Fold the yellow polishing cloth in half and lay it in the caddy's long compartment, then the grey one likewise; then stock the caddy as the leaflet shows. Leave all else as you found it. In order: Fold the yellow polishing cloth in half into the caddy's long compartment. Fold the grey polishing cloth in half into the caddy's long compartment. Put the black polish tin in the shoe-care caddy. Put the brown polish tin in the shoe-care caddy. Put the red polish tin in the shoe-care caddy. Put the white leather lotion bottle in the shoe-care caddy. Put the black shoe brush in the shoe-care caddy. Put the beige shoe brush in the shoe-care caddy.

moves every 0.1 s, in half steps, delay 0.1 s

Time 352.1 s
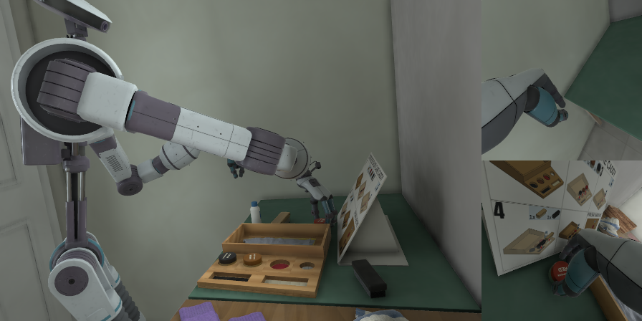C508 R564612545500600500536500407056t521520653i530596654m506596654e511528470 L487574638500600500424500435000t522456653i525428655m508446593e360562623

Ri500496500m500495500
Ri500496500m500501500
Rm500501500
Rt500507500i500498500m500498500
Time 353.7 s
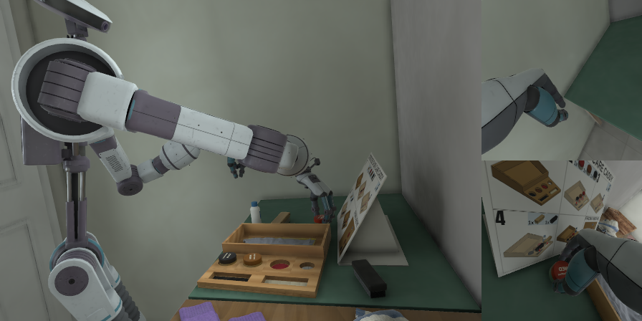C508 R564604545500600500539500408047t522521653i530588654m506590655e513525467 L487574638500600500424500435000t522456653i525428655m508446593e360562623

R488406481500490500500e531450454
R474420465500488502500t500514498e537434437
R458452439500488502500t500515498i499492499e538424417
R446480418500488502500t500516497m500493498e533422407
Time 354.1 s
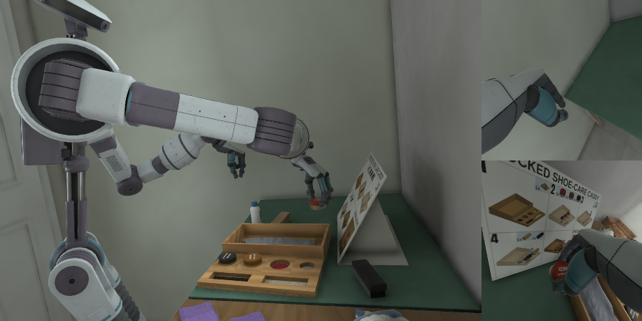C508 R558587538501600500547500411047t522521653i530588654m506590655e520511453 L487574638500600500424500435000t522456653i525428655m508446593e360562623

R438498407498488502500e525434404
R436500407498486502500i500491498e513458406
R437502409498486504500e500482403
R437500409498488504500e494492404
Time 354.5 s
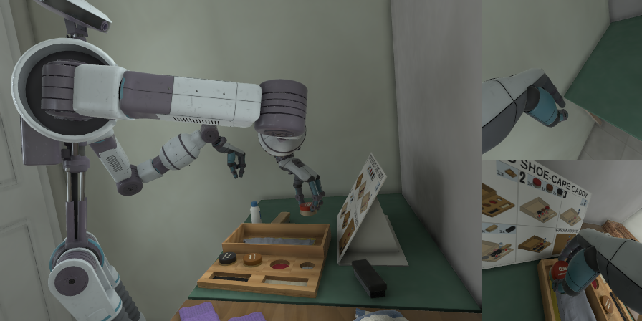C508 R545587518501600500555499417047t522521653i530588654m505590655e523502432 L487574638500600500424500435000t522456653i525428655m508446593e360562623

R437502409498488502500e491492406
R437504409498488502500e487494407
R439500411500488502500e483492407
R439502411500488502500e477490408
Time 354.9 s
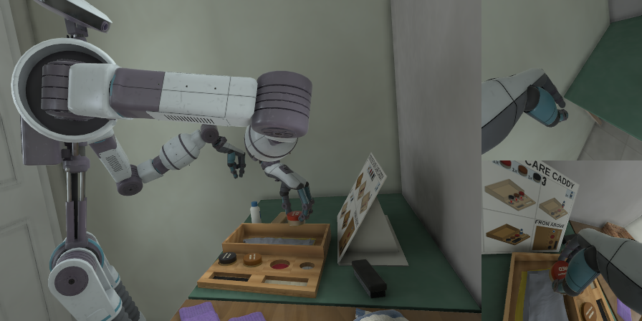C508 R533587501501600500562500422047t521521653i530588654m505590655e522501417 L487574638500600500424500435000t522456653i525428655m508446593e360562623

R437504409498486502500e473490411
R441512414498488502500e472494417
R448538424498490502500e472510433
R461560444498492500500e477522456
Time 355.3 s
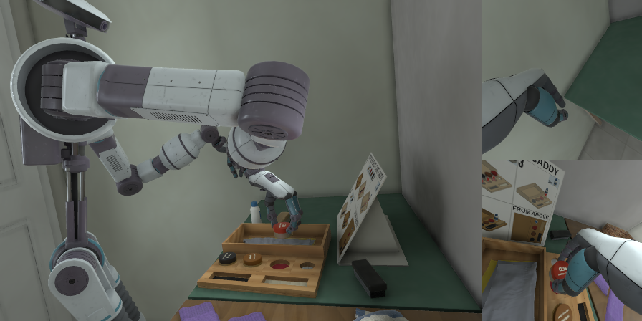C508 R518591480500600500570500428047t521521653i530588654m505590655e515500394 L487574638500600500424500435000t522456653i525428655m508446593e360562623

R481572472e488530485
R495568493e497530506
R500548500
R502520502500500500500
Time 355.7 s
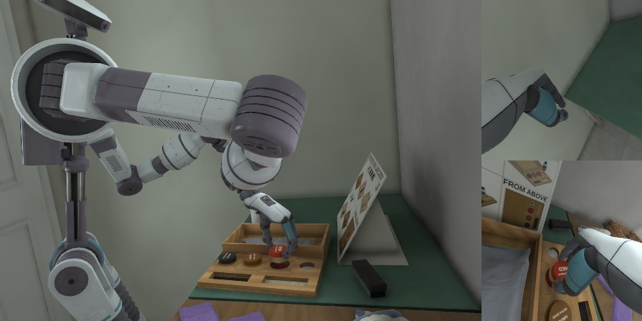C508 R516604476500600499571499430047t521521653i530588654m505590655e513505393 L487574638500600500424500435000t522456653i525428655m508446593e360562623

R498508500
hold
hold
hold
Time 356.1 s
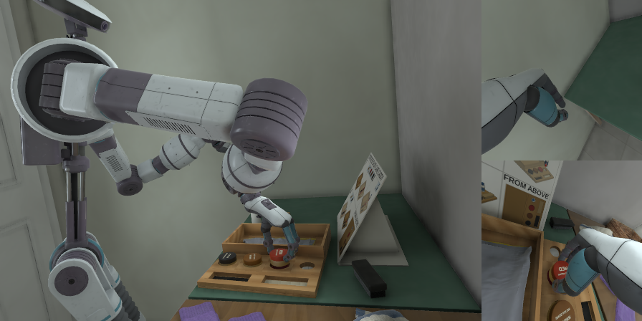C508 R516605476500600499571500430047t521521653i530588654m505590655e513506394 L487574638500600500424500435000t522456653i525428655m508446593e360562623

hold
hold
R500502500
R498508500
R496510500
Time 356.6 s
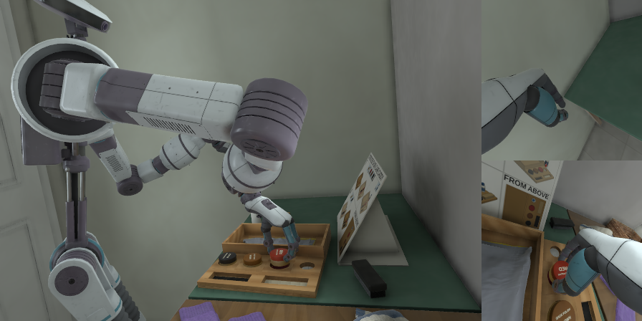C508 R516606476500600499571500430047t521521653i530588654m505590655e513507394 L487574638500600500424500435000t522456653i525428655m508446593e360562623

R498510500
R500510500
R500512500
R500512500
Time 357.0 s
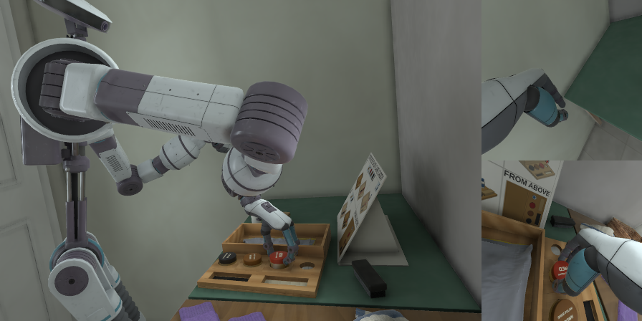C508 R515608477500600499571500430047t521521653i530588654m505590655e513508394 L487574638500600500424500435000t522456653i525428655m508446593e360562623

R500512500
R500508498
hold
R500500500
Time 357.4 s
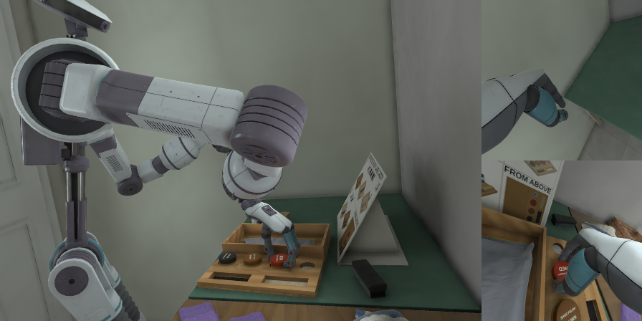C508 R515610476500600500571500430047t521521653i530588654m505590655e512509394 L487574638500600500424500435000t522456653i525428655m508446593e360562623

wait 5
Rt501509499i499495499m501496499
Rt500501500i500499500m500499500
Rt500499500i500501500m500501500
hold
Rt500499500i500501500m500501500
Ri500501500m500501500
Rt500497500i500503500m500503500
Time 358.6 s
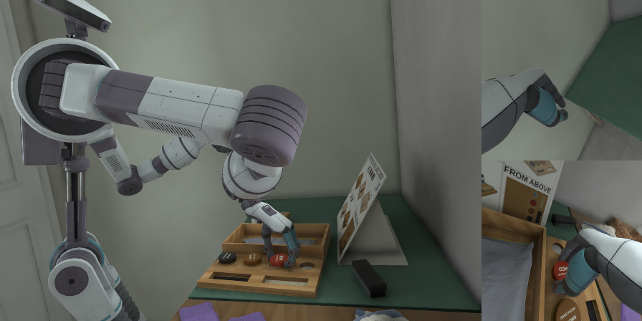C508 R515610477500600499571500430053t521518653i530590654m505592655e512509394 L487574638500600500424500435000t522456653i525428655m508446593e360562623

hold
Rt500499500i500503500m500503500
Rt500501500i500503500m500502500
Rt500503500i500503500
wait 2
R500488500500498500500t500504500i499498500m500498499
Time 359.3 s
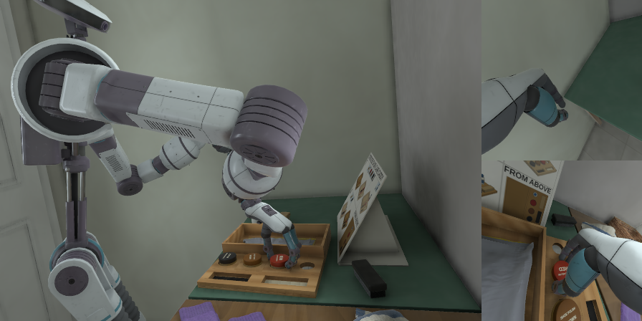C508 R515610477500600499571500430056t521519653i530595654m505596655e512509395 L487574638500600500424500435000t522456653i525428655m508446593e360562623

R500472498i499498500
R500446498500496500500t500507499i499496499m501497499
R498426504500492500500t501511498i500493499m501496499e504460483
R495418527500484500500t501510499m500496500e512456501
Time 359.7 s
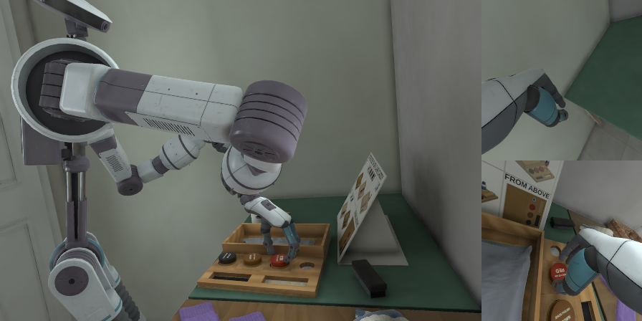C508 R515601476500600500573500432048t521524653i529592654m506593654e512504391 L487574638500600500424500435000t522456653i525428655m508446593e360562623

R492428549500478500500t500497501i500502501m500501501e519466524
R489456578500474500500i500505501e527486555
R490484598500472500500e530500579
R489498606500470500500e529506591
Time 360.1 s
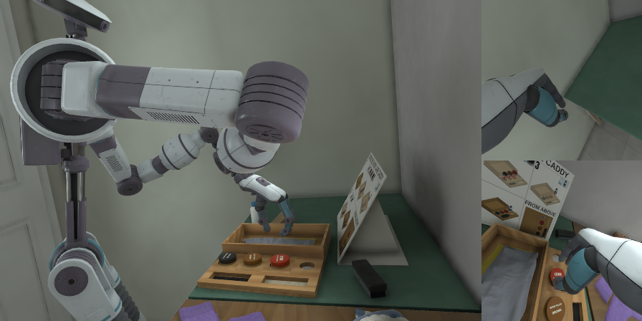C508 R513589489500600500584500445047t522525653i530592654m506593655e518500402 L487574638500600500424500435000t522456653i525428655m508446593e360562623

R489500606500470500500e525504592
R484500605500470502500t500499500e521506588
R486498604500472500500e517502587
R486500604502470500500e512500585
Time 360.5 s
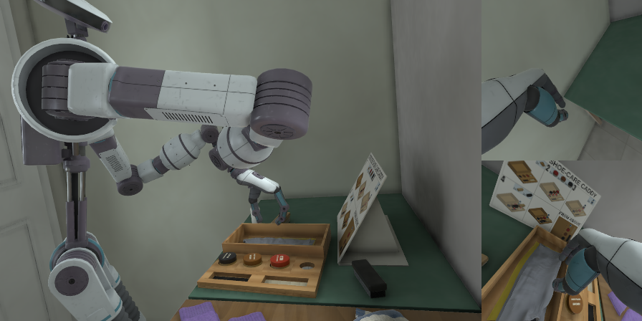C508 R511589509500600499593500462049t522523653i530593655m506593655e522500417 L487574638500600500424500435000t522456653i525428655m508446593e360562623

R486500604502470500500e510498581
R486500602502470500500e508498580
R486498604502470500500e503496578
R486498604502470500500e501494576
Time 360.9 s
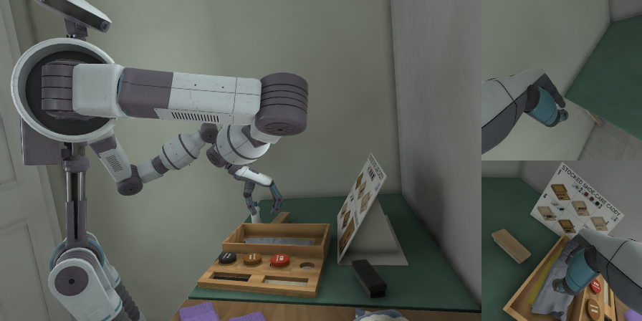C508 R508589532500600499599500484050t521523653i530593655m506593655e524500436 L487574638500600500424500435000t522456653i525428655m508446593e360562623

R486498604502472500500e497494575
R486502604502472502500e495496573
R488500604502470502500e494494571
R488500604502470500500e492494569
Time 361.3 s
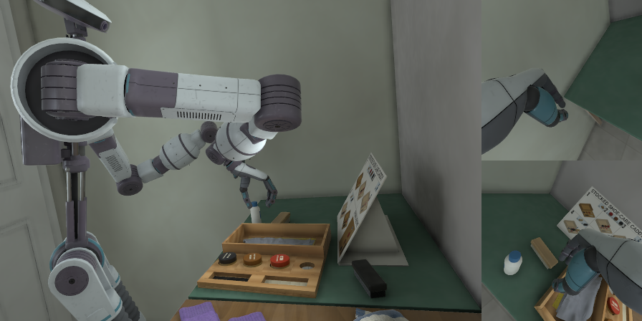C508 R505589558500600499600500509050t521523653i530593655m506593655e523498458 L487574638500600500424500435000t522456653i525428655m508446593e360562623

R488500600502470500500e490496566
R490504588504476500500e489498556
R492514567504482500500e489506542
R496518537502488500500
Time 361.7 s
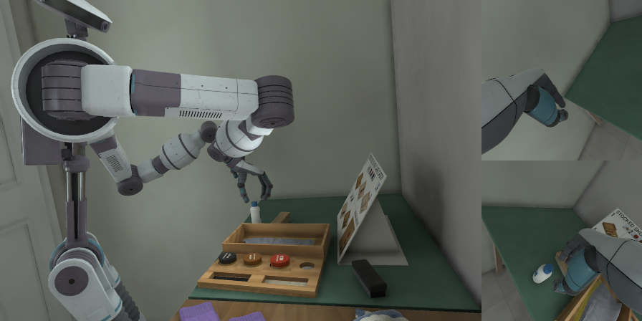C508 R502590578500600499596500528050t521523653i530593655m506593655e521498471 L487574638500600500424500435000t522456653i525428655m508446593e360562623

R501516510
R502512498
hold
hold
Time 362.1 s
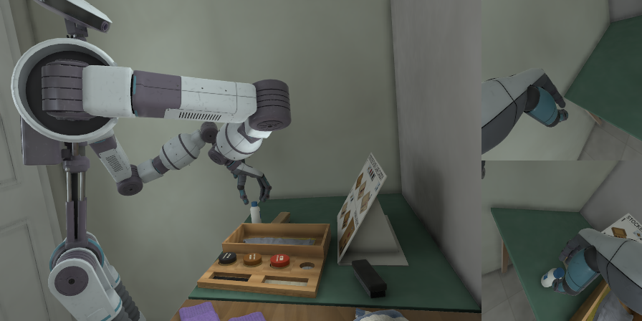C508 R502593581500600500595500532050t521523653i530593655m506593655e520500472 L487574638500600500424500435000t522456653i525428655m508446593e360562623

hold
hold
hold
R500510502
R500522504
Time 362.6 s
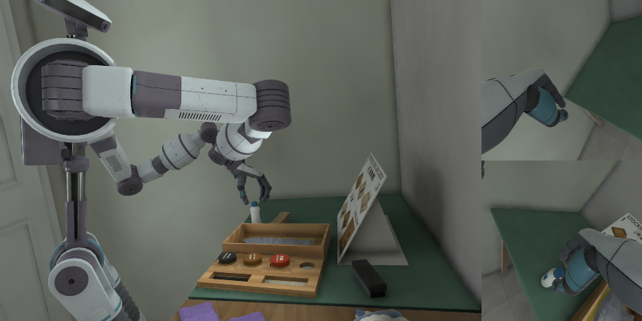C508 R502593581500600500595500532050t521523653i530593655m506593655e520500472 L487574638500600500424500435000t522456653i525428655m508446593e360562623

R500540504
R500550502e491526507
R500546500e493522507
R500530500e494514503
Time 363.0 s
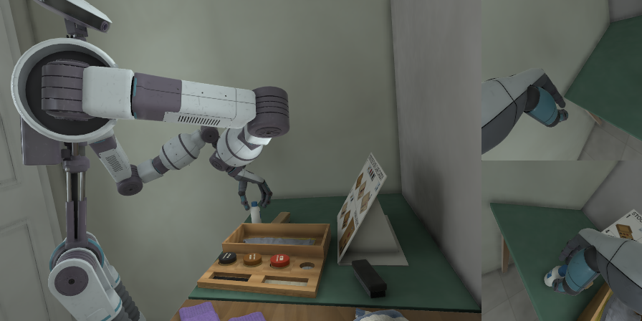C508 R502602582500600500595500532050t521523653i530593655m506593655e518505474 L487574638500600500424500435000t522456653i525428655m508446593e360562623

R500516498
hold
R500500500
hold
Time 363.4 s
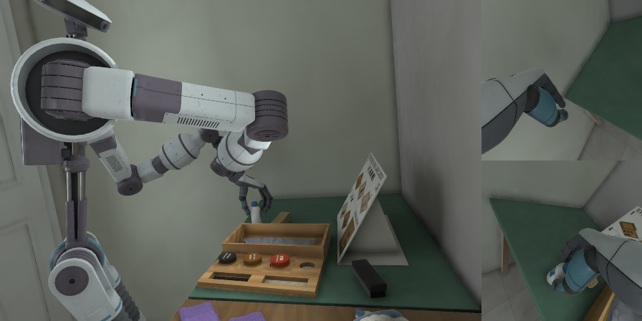C508 R502604581500600500595500532050t521523653i530593655m506593655e518506474 L487574638500600500424500435000t522456653i525428655m508446593e360562623

hold
hold
Rt500504500i500497500m500496500
Rt500507500i500493500m500493500
Rt500510500i500490500m500490500
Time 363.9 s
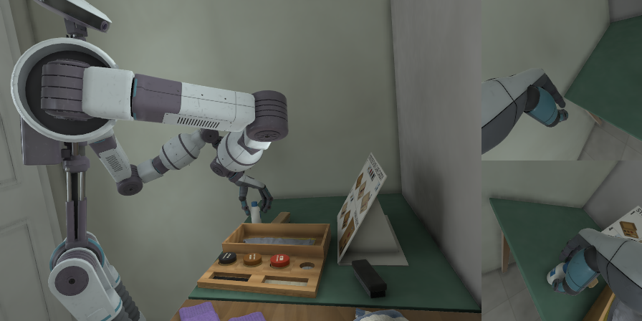C508 R502604582500600500595500532047t522524653i530592655m506591655e518506474 L487574638500600500424500435000t522456653i525428655m508446593e360562623

Rt500509500i500494500m500495500
Rt500497500i500495500m500495500
Rt500502499i500498499m500498499
Rt501511497i500493498m500496498
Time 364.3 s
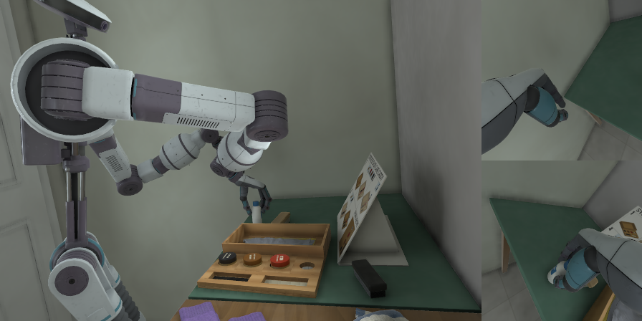C508 R502604582500600500595500532035t522529654i530584655m506584655e518506474 L487574638500600500424500435000t522456653i525428655m508446593e360562623

Rt501521495i500490497m500495498
Rt501521495i500489497m500494498
Rt501517496
Rt501512497i500492498m500495498
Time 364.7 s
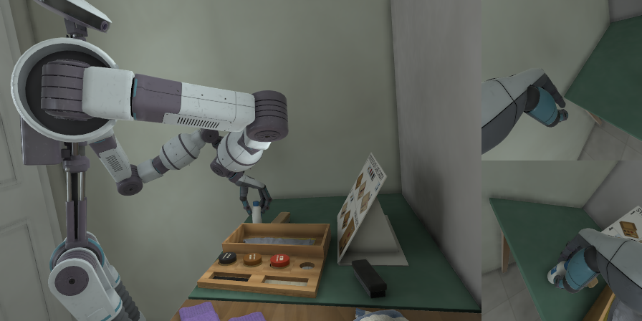C508 R502604582500600500595500532031t522532653i530583654m506584654e518506474 L487574638500600500424500435000t522456653i525428655m508446593e360562623

hold
hold
R500488500500502500500m500495499
R500472500
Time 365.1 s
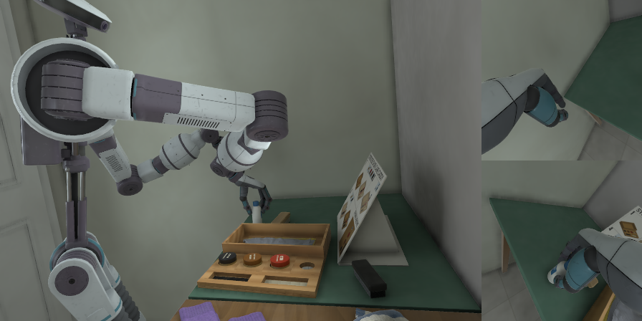C508 R502604582500600500595500532031t522532653i530582654m506584654e518506474 L487574638500600500424500435000t522456653i525428655m508446593e360562623

R500446500500506500500e508470497
R502426496500508500500e512460497
R506416479500512500500t501515497i499491498m501494498e516456482
R511426454498514500500t501517496i499489497e518460464
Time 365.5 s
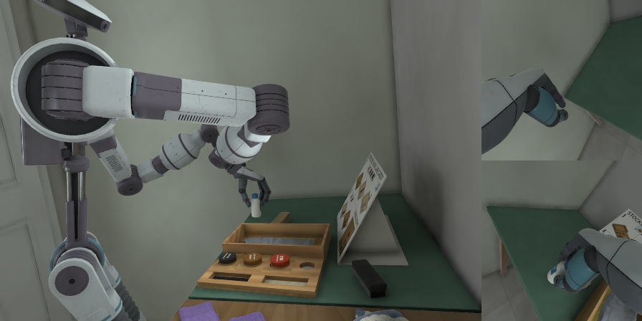C508 R503591581500600501596499527031t522532653i530582654m505584654e520499471 L487574638500600500424500435000t522456653i525428655m508446593e360562623

R520452429500516500500t501519496i499488497m501493498e519472441
R527482408500518502500i500488497e517486425
R530500398498518502500e514496418
R530498400498518500500t501517495i500489497e512494416
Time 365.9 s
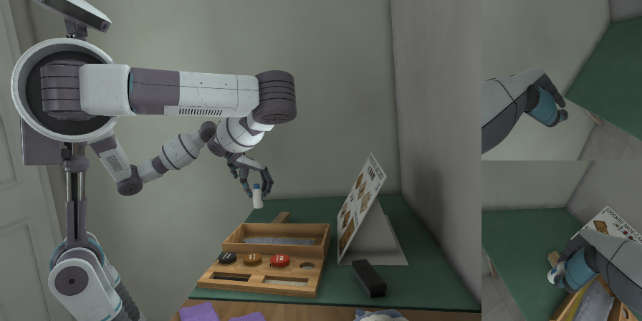C508 R507583564500600501599500514030t522532653i530582654m506584655e524495456 L487574638500600500424500435000t522456653i525428655m508446593e360562623

R528500400498518500500e508496414
R528502400498518500500t501515496i499490498m500494498e504496413
R530500400498518500500i499491498e501494411
R530500400498518500500e497492412
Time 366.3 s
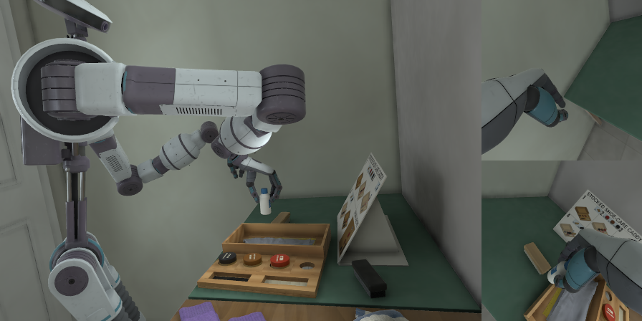C508 R513583543500600501600500501030t522532653i530582654m506584655e525494437 L487574638500600500424500435000t522456653i525428655m508446593e360562623

R528502398498518500500e493494410
R530498400500518500500e491490410
R528500400500518500500e487490409
R528502400498518500500e481492412
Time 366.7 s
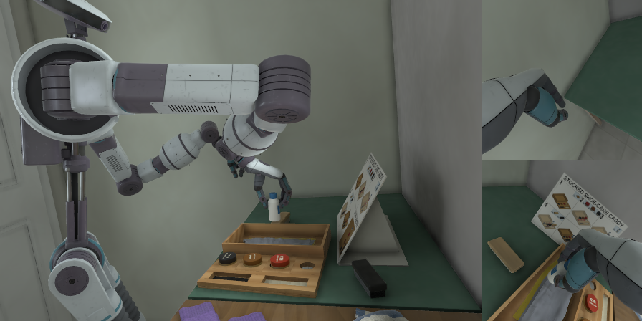C508 R519583524500600501599500489030t522532653i529582654m506584655e524492421 L487574638500600500424500435000t522456653i525428655m508446593e360562623

R530498400498518500500t501514497e477488412
R528500400498518500500e473490411
R526502400498518500500e469492411
R528498402500518500500e465486414
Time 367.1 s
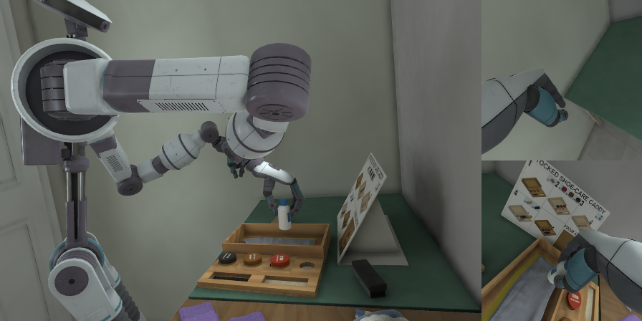C508 R526583499500600500597500474031t522532653i529582654m506584655e517490396 L487574638500600500424500435000t522456653i525428655m508446593e360562623

R528500400500518500500e463488414
R528504400498518500500e460492418
R527518408498516500500e461498430
R525536420500514498500e465504446
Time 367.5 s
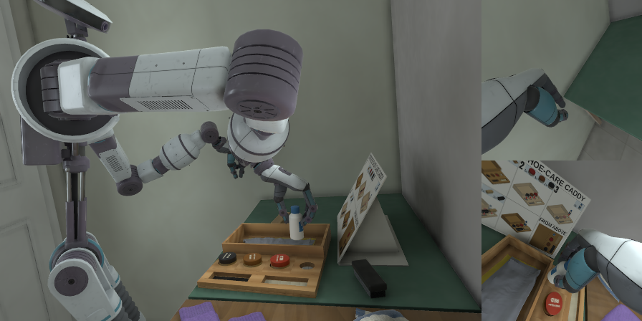C508 R532584478500600501592500462031t522532653i529582654m506584655e508488379 L487574638500600500424500435000t522456653i525428655m508446593e360561623

R512560450498510500500e483520476
R506562483e500524502
R502548500e505520511
R500526502e503512508
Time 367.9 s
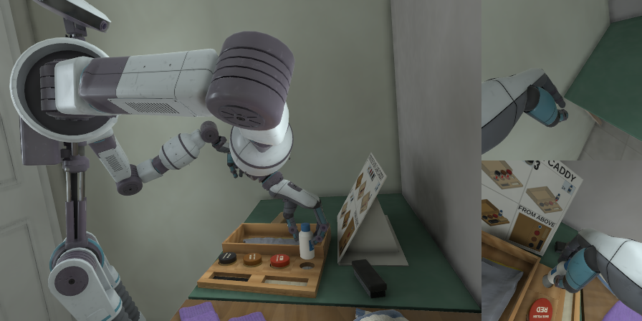C508 R534596468499600500590501457031t522532653i529582654m506584655e507493377 L487574638500600500424500435000t522456653i525428655m508446593e360562623

R500506502e500502502
Re500502500
hold
hold
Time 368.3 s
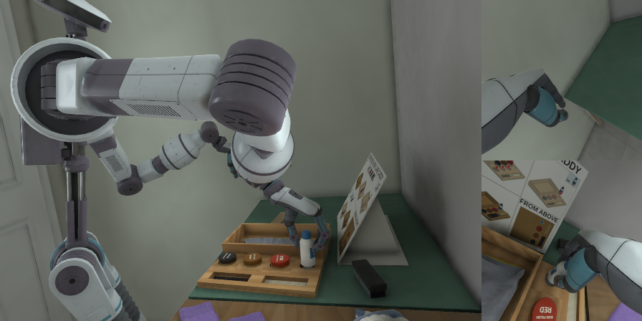C508 R534598469500600500590500457031t522532653i529582654m506584655e507493377 L487574638500600500424500435000t522456653i525428655m508446593e360562623

hold
hold
hold
R500500502
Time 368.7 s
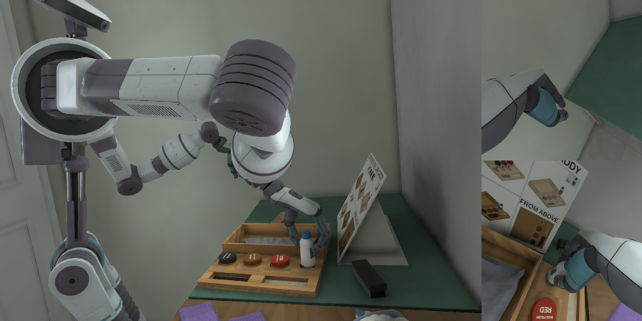C508 R534598469500600500590500457031t522532653i529582654m506584655e507493377 L487574638500600500424500435000t522456653i525428655m508446593e360561623

hold
hold
hold
R498500500
R494502503
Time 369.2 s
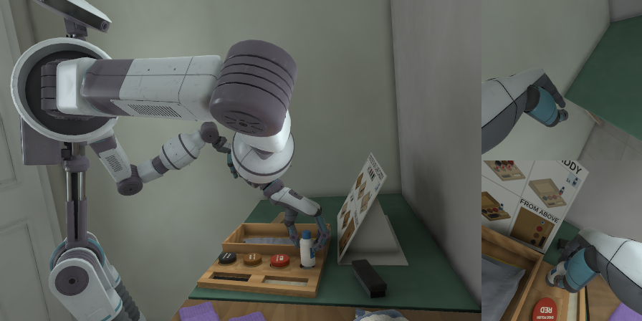C508 R534598469500600500590500457031t522532653i529582654m506584655e507493377 L487574638500600500424500435000t522456653i525428655m508446593e360561623

R493504505
R495506505
R496508502
R498512500
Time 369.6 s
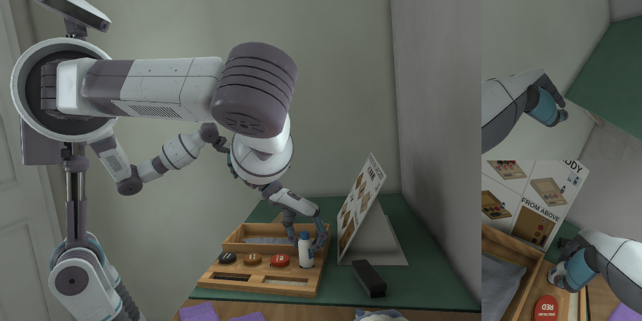C508 R533599470500600500590500457031t522532653i529582654m506584655e507495378 L487574638500600500424500435000t522456653i525428655m508446593e360561623

R500512500
R500512500502500500500
R500510500
R500510500
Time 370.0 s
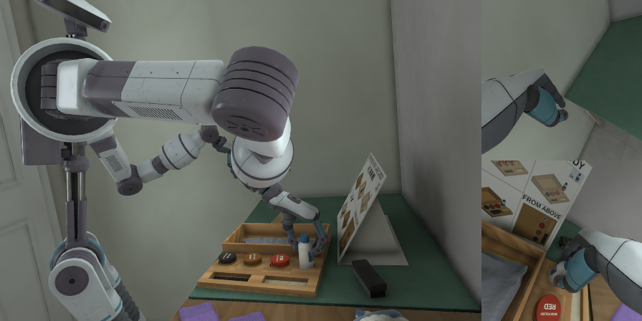C508 R533602470500600500590500457031t522532653i529582654m506584655e507496379 L487574638500600500424500435000t522456653i525428655m508446593e360561623

R500508500
hold
R500500500
hold
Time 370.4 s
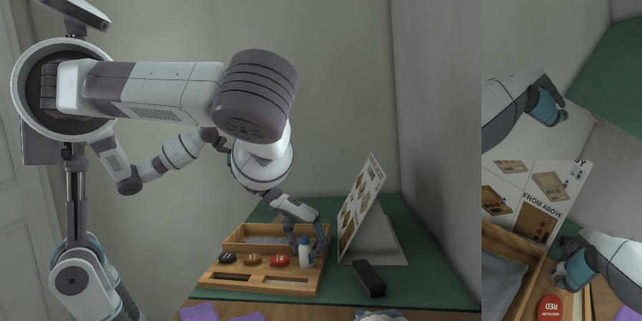C508 R533603470500600501590500457031t522532653i529582654m506584654e507496379 L487574638500600500424500435000t522456653i525428655m508446593e360561623

hold
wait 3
Rt500509498i500494498m500496499
Rt500502500i500499500m500499500
Rt500499500i500501500m500501500
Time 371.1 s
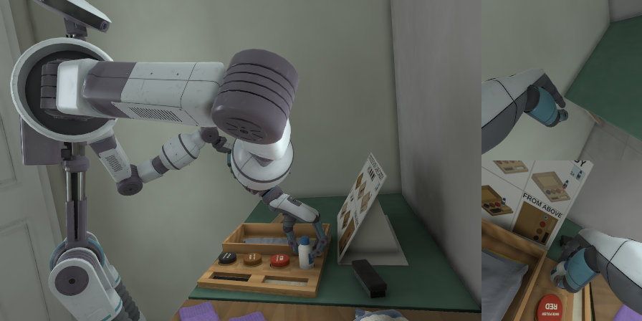C508 R533603470500600501590500457031t521531653i530582654m506584654e507496379 L487574638500600500424500435000t522456653i525428655m508446593e360561623

hold
Ri500501500m500501500
Rt500500499i500501500m500501500
Rt500498500i500503500m500503500
Rt500497500i500504500m500504500
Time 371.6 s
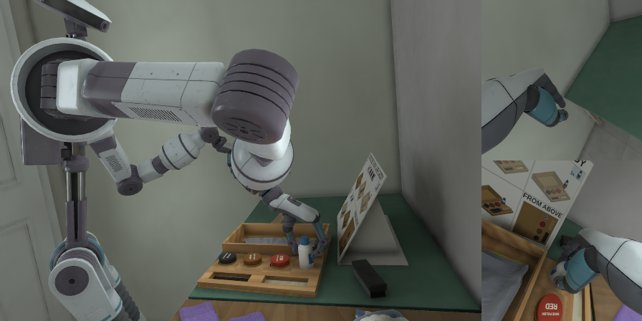C508 R533603470500600501590500457036t521529653i530585654m506586655e507496379 L487574638500600500424500435000t522456653i525428655m508446593e360561623

Ri500502500m500502500
Rt500499500i500501500
Ri500501500
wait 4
R500500498
hold
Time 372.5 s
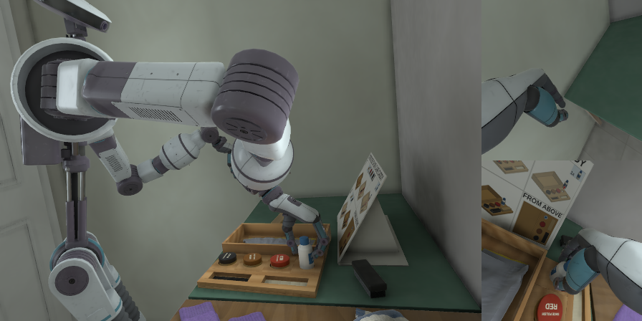C508 R533603470500600501590500457041t521527653i530588654m506588655e507496379 L487574638500600500424500435000t522456653i525428655m508446593e360561623

hold
hold
R500488500500498500500t500498500i500503500m500503500
R498472500t500497500i500504500m500504500
R498446500500496500500
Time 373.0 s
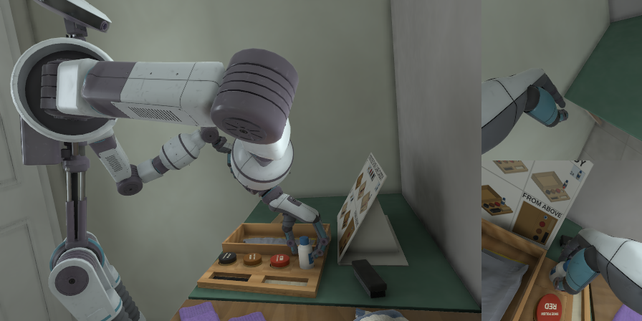C508 R533601470500600501590500457043t521526653i530589654m505590655e507495377 L487574638500600500424500435000t522456653i525428655m508446593e360562623

R502428496500492500500e489462473
R518422480498486500500e476452455
R537432459498480500500e460454436
R557460441500478500500e447464426
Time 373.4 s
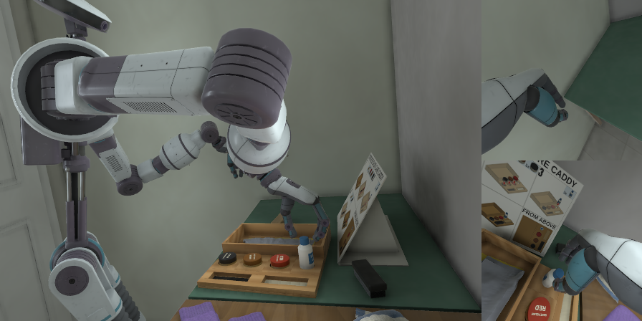C508 R535588468501600500593500463047t521524653i530592654m505592655e504489372 L487574638500600500424500435000t522456653i525428655m508446593e360561623

R570488429500476502500e441478429
R578498428500474500500e444484438
R583502436500474500500e456486453
R588510447500472500500e470490467
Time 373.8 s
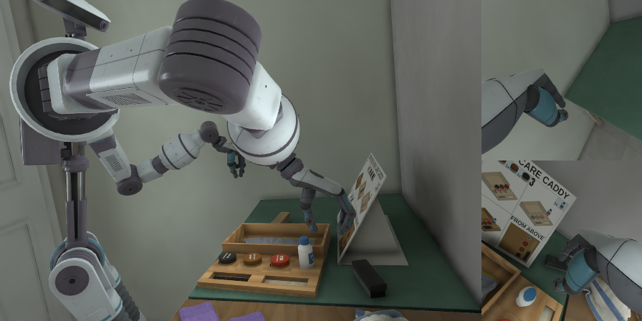C508 R549583454500600499598500480047t521524653i530592654m505592655e492483357 L487574638500600500424500435000t522456653i525428655m508446593e360561623

R589518457502472498500
R567550472502480498500
R538582481502488498500
R517588492
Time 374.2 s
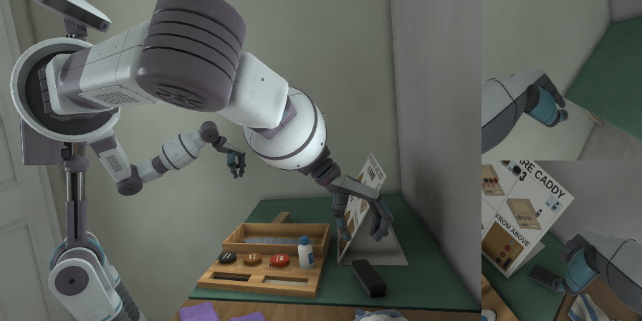C508 R567590445499600499600501500047t521524653i530592654m505592655e490484355 L487574638500600500424500435000t522456653i525428655m508446593e360562623

R506576499e521522524
R500552502500500498500
R498530502
hold
